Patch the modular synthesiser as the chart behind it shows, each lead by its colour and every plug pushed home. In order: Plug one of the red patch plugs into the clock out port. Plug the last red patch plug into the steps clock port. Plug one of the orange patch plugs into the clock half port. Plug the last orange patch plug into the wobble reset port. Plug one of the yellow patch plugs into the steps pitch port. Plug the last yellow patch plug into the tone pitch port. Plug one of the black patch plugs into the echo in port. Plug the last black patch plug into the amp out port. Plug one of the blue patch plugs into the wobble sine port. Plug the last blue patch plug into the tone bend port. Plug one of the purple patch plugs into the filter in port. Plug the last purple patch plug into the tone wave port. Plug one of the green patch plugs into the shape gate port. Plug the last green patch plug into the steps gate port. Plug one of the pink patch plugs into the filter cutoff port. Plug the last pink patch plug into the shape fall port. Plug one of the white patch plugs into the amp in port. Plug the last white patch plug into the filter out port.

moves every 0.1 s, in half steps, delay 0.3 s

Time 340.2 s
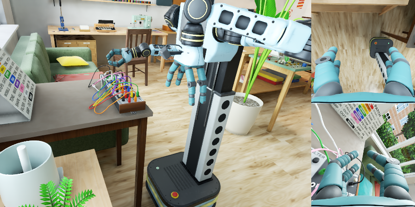C527 R436586552408532478461420546017t518483631i519517631m481517631r481483631e560567593 L526558389500600500456500590112t519566631i519434631m481434631r481566631e601517385

R423502472546484439500
R431504477536478435500
R440504480529472434500
R447508484522468433500
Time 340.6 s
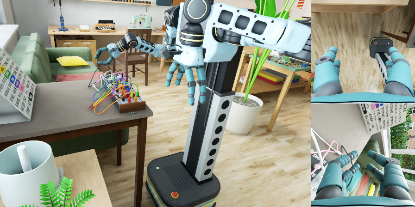C527 R422585546419559493441420512017t518483631i519517631m481516631r481483631e529576595 L526558389500600500456500590112t519566631i519434631m481434631r481566631e601517385

R453510483516466433500
R460514487510466433500
R466518490509466435500
R473520491506468435500
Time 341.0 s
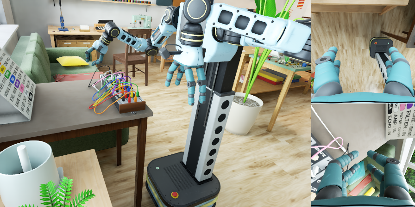C527 R412588542448585495415448488017t518483631i519517631m481516631r481483631e498571591 L526558389500600500456500590112t519566631i519434631m481434631r481566631e601517385

R479522494506470438500
R481530494504478455500
R481538494502488474500
R487532496
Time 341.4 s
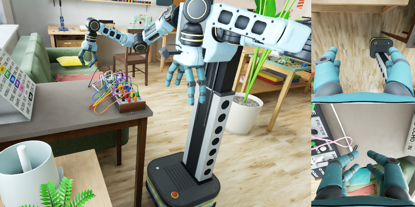C527 R407592540486599494406485469017t518483631i519517631m481516631r481483631e480563580 L526558389500600500456500590112t519566631i519434631m481434631r481566631e601517385

hold
hold
hold
hold
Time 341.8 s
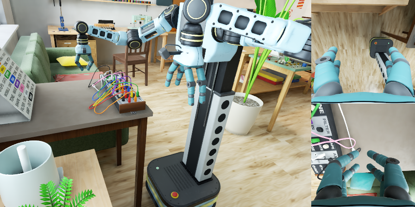C527 R404597539503600495408501462017t518483631i519517631m481516631r481483631e472557571 L526558389500600500456500590112t519566631i519434631m481434631r481566631e601517385

R510534474501490501500
R518570451503478503500
R521602451506470503500
R516608474506470503500
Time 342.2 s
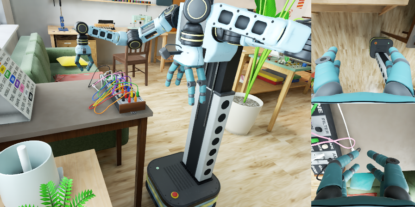C527 R404598539502600495408500462017t518483631i519517631m481516631r481483631e472557571 L526558389500600500456500590112t519566631i519434631m481434631r481566631e601517385

R513596495503478503500
R510580510
R518554519
R525532526
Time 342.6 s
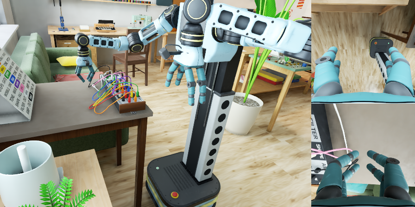C527 R407614532502600498415501448017t518483631i519517631m481516631r481483631e474561567 L526558389500600500456500590112t519566631i519434631m481434631r481566631e601517385

R534512534
R537504540
R540500542
R540500540
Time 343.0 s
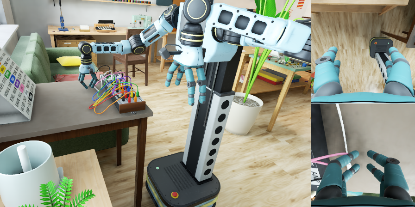C527 R409623535501600498417500445017t518483631i519517631m481516631r481483631e477564569 L526558389500600500456500590112t519566631i519434631m481434631r481566631e601517385

R532498530
R525500517
R510498507
R499500499
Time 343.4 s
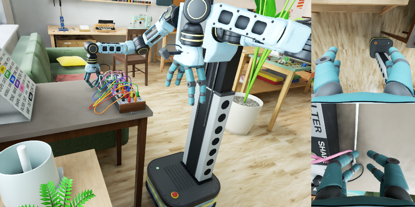C527 R416623542501600498417499445017t518483631i519517631m481516631r481483631e483567577 L526558389500600500456500590112t519566631i519434631m481434631r481566631e601517385

R493500499
R493500499
hold
hold
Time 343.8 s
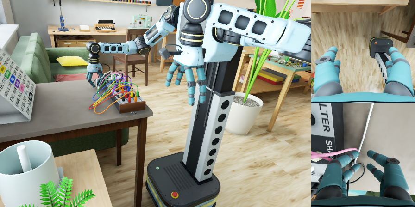C527 R417623543501600498416500445017t518483631i519517631m481516631r481484631e485567580 L526558389500600500456500590112t519566631i519434631m481434631r481566631e601517385

hold
hold
hold
hold
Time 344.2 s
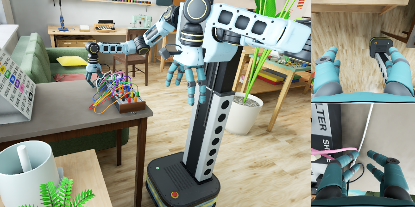C527 R416623543501600498416500445017t518483631i519517631m481516631r481484631e484567579 L526558389500600500456500590112t519566631i519434631m481434631r481566631e601517385

R488494489501508496500t500503499i500497499m500496499r500503499
R479486475500514492500t500507498i500490497m500490497r500510497
R474480454499520486500t500503499i500496499m500495499r500505499
R482476440499522486500t500499501i500501501m500502501r500498501
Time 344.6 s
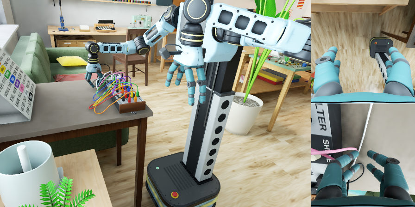C527 R416623543501600498416500445017t518483631i519517631m481516631r481484631e484567579 L526558389500600500456500590112t519566631i519434631m481434631r481566631e601517385

R497478429499522486500
R514482429499522486500m500504501r500496501
R535490439499522486500t500499500
R547496456499522486500i500501500
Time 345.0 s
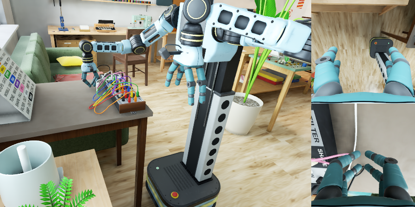C527 R412620535509600498411507455010t518486631i519512630m481512630r481488630e478564570 L526558389500600500456500590112t519566631i519434631m481434631r481566631e601517385

R554504477498516490500
R551506492
R540508501
R526506505
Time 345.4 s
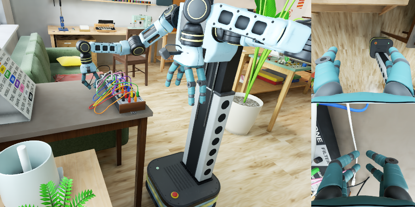C527 R418619525516599496407514466013t518485631i519514631m481515631r481485631e477564563 L526558389500600500456500590112t519566631i519434631m481434631r481566631e601517385

hold
hold
hold
hold
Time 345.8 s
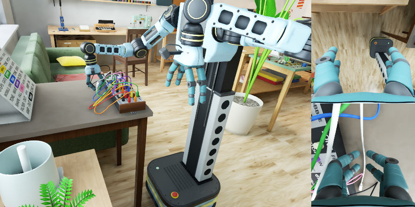C527 R424620525517598495406515469013t518485631i519515631m481515631r481485631e481568566 L526558389500600500456500590112t519566631i519434631m481434631r481566631e601517385

hold
R501500501494496500500t500503499i500496499m500495499r500504499
R500502500487492502500t500509496i500486494m500486494r500514494
R499502501482490502500t500504499i500494498m500493498r500507498
R500504500480490501500t500509496i500486493m500485493r500515493
R504516498t500496502i500507503m500506503r500494503
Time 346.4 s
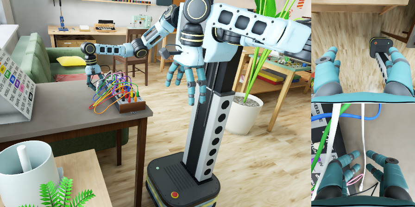C527 R424620525518598494406515468012t518485631i519514631m481514631r481485631e481569566 L526558389500600500456500590112t519566631i519434631m481434631r481566631e601517385

R507530496493496499500m500507503
R507538496
R504536498t500502501i500499502m500498501r500502501
R503524500i500497501
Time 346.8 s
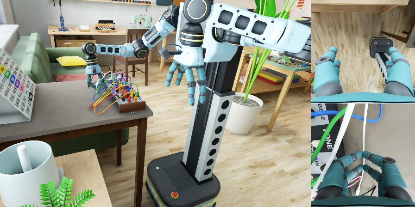C527 R424621524518597486408511462000t518492629i519505627m481506628r481493628e482569568 L526558389500600500456500590112t519566631i519434631m481434631r481566631e601517385

R504516501t500504500i500496500
R507516504t500504500i500495500m500497501r500505500
Rt500505500i500495500
Rt500505500i500494500m500498502r500505500
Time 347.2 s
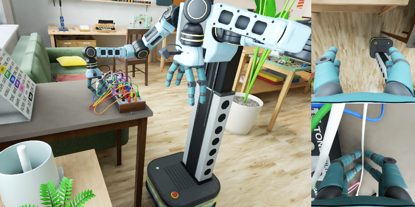C527 R424626523517597485409510461004t518490631i519510631m481509630r481490631e483570567 L526558389500600500456500590112t519566631i519434631m481434631r481566631e601517385

Rt500506499i500493499m500503501r500505500
Rt500502499i500497499r500506500
R504516504t500504498i500495498m500501500r500505499
Rt500512495i500483492m500489496r500512494
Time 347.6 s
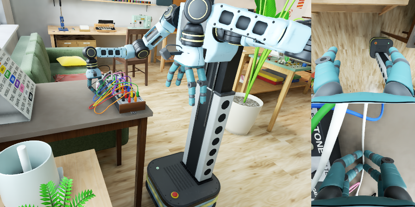C527 R424626523517598485409510461001t518491632i519509632m481507630r481493631e483570567 L526558389500600500456500590112t519566631i519434631m481434631r481566631e601517385

Rt500519490i500473484m500477489r500522486
Rt500525486i500465477m500470482r500530479
hold
Rt500524486i500466477m500473483
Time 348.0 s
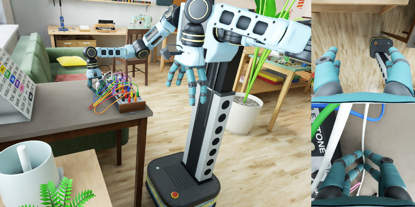C527 R425626523517597486409510461001t518491632i519508633m481508630r481495631e483570567 L527558389500600500456500590112t519566631i519434631m481434631r481566631e601517385

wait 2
R497512489496510502500
R495508473494522503500
R490508458493532504500
R487508452493536504500
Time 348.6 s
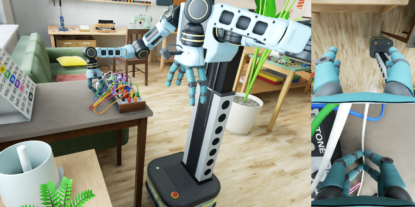C527 R425626523518597486408511461000t518492632i519508632m481506629r481496631e483570566 L526558389500600500456500590112t519566631i519434631m481434631r481566631e601517385

R484508450494536503500
R480506451494536503500r500529480
R476506453494536503500
R470506456496536504500
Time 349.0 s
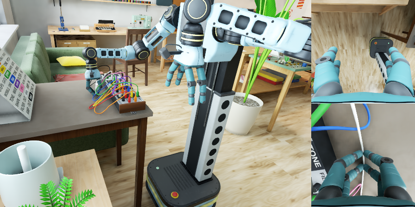C527 R423626517512597481403508478000t518492632i519508632m481506629r481496630e483571564 L526558390500600500456500590112t519566631i519434631m481434631r481566631e601517385

R466506460496536504500
R465506462496536504500
R461506466496536504500
R458506469495536506500
